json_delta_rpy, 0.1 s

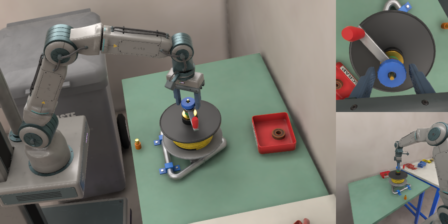R 578 -23 228, 0 0 -100, -89 46 0, 58. Camera 591 -1305 1379, -5 73 -68, 99 -5 -12

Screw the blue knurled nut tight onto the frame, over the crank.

{"arm": {"rotation": {"roll": 0.0, "pitch": 0.0, "yaw": 0.2}, "grip": 0.31}}
